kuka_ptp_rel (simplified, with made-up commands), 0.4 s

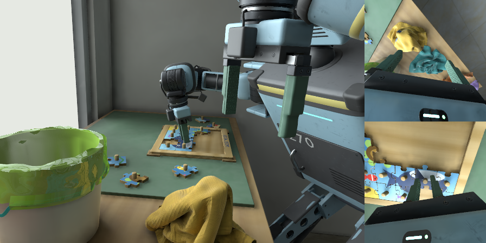R joints 116 79 -74 132 103 -101 66, 348 -340 41, -23 3 -97, 19 98 -1, 26. L joints 147 36 -74 93 109 -115 64, 507 187 261, 0 0 -100, 0 100 0, 110. Torso joints 230. Base. Camera 757 473 348, -42 -87 -26, -90 43 4

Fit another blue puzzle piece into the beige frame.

R: PTP_REL {A1 1.02, A2 -0.17, A3 0.88, A4 -0.08, A5 1.44, A6 -1.25, A7 0.46}
R: GRIP(33.3)
L: PTP_REL {A1 -0.14, A2 0.98, A3 -0.25, A4 0.10, A5 0.74, A6 -0.44, A7 -3.59}
L: GRIP(70.0)
